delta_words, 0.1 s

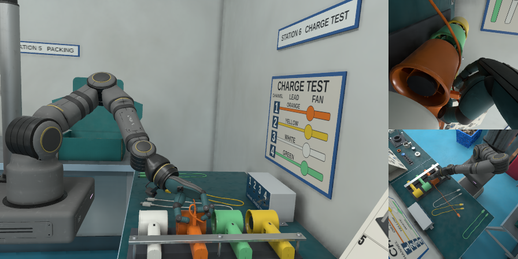R 20 295 626, 19 65 -74, 98 -14 13, 14, tips 14 21 91, 14 57 92, 6 37 61. Base. Camera 356, 1 14 99, 100 -5 0

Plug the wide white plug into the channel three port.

R left 1 up 4 away 4 open 1t500500500i500501500m500500501 B500500500
